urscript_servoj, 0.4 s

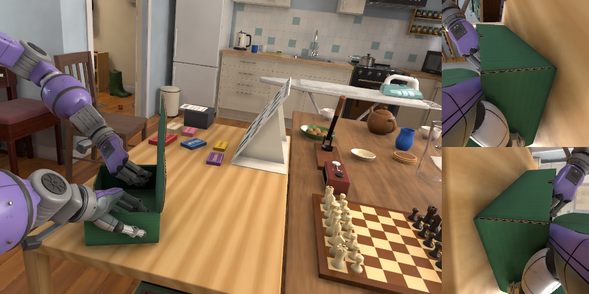R joints 65 53 -77 108 2 -26 -5, 528 -137 809, 77 -16 -62, 17 98 -4, 7, tips 10 35 123, 20 55 124, 5 58 124, -13 57 122. L joints 79 46 -89 97 22 -12 -24, 555 80 811, 79 -6 -61, 9 100 2, 4, tips 11 -34 124, 20 -52 123, 5 -53 124, -13 -53 121. Torso joints 437. Base. Camera 472 -700 1230, 33 87 -36, 94 -32 11
servoj([1.1377, 0.9261, -1.3363, 1.8878, 0.0276, -0.4588, -0.0931]) # right
rq_move(236) # right
set_thumb([0.010, 0.035, 0.123]) # right
set_index([0.020, 0.055, 0.124]) # right
set_middle([0.005, 0.058, 0.124]) # right
set_ring([-0.013, 0.057, 0.122]) # right
servoj([1.3798, 0.8108, -1.5578, 1.7000, 0.3869, -0.2013, -0.4250]) # left
rq_move(246) # left
set_thumb([0.011, -0.034, 0.124]) # left
set_index([0.020, -0.052, 0.123]) # left
set_middle([0.005, -0.053, 0.124]) # left
set_ring([-0.013, -0.053, 0.121]) # left
set_torso([0.437])
set_base([0.000, 0.000, 0.0000])

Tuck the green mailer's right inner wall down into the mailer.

servoj([1.1065, 0.9150, -1.3087, 1.8710, -0.0200, -0.4361, -0.0821]) # right
rq_move(255) # right
set_thumb([0.016, 0.047, 0.119]) # right
set_index([0.020, 0.054, 0.124]) # right
set_middle([0.005, 0.057, 0.124]) # right
servoj([1.3659, 0.8048, -1.5519, 1.6850, 0.3720, -0.1708, -0.4331]) # left
rq_move(255) # left
set_thumb([0.016, -0.070, 0.107]) # left
set_index([0.020, -0.039, 0.117]) # left
set_middle([0.004, -0.045, 0.120]) # left
set_ring([-0.011, -0.049, 0.120]) # left
